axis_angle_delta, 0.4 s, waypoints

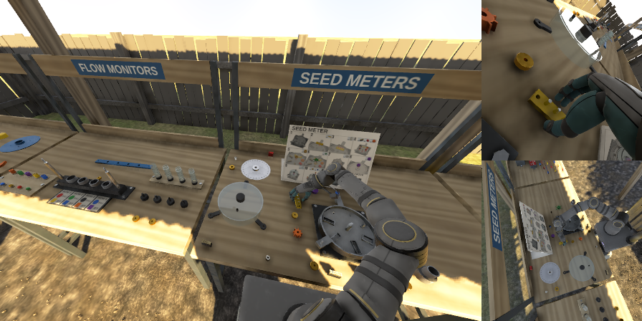R 530 -15 17, -1 4 -100, -9 99 4, 34, tips 13 16 104, 20 63 105, 5 63 105. Base. Head 11 41. Camera 23 174 669, 74 14 -66, 18 -98 0

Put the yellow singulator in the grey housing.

position: 0.0 0.0 -0.5; rotation: -0.64 -0.76 -0.10 0.1; gripper: 3.0; thumb: 0.0 0.4 0.0; index: 0.0 -0.4 0.0; middle: 0.0 -0.3 0.0
base: 0.0 0.0 0.0
